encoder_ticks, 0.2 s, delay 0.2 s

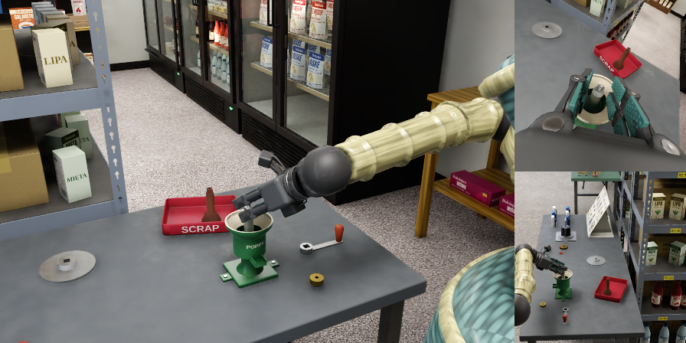R joints 111 45 84 133 -127 -78 -95, 688 -53 170, 80 13 -58, 16 -99 0, 35. Torso joints 440. Camera -78 490 664, 74 -54 -41, -59 -80 -1
3307,2555,3006,3557,598,1162,972,35,440

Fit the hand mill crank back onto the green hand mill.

3342,2588,3035,3542,672,1178,902,35,440
